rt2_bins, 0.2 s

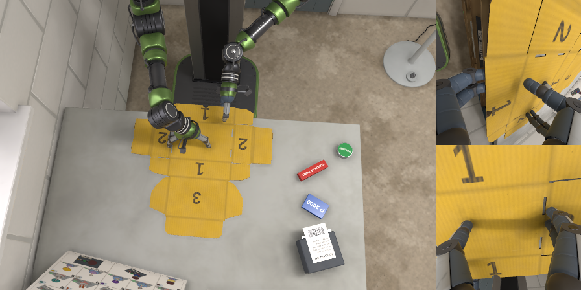R 518 -45 17, 8 -2 -100, 0 -100 2, 126, tips 0 -72 145, 12 70 147, -12 71 147. L 395 76 5, 52 -8 -85, 86 5 52, 46, tips 0 32 130, 12 -31 131, -12 -31 131. Base. Camera 969 108 1435, -30 -3 -95, -8 100 -1

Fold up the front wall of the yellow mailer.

0 128 128 128 128 128 128 5 128 128 128 128 128 128 128 128 128 134 128 143 129 138 126 162 128 128 128 128 128 128 128 128 128 128 128 128
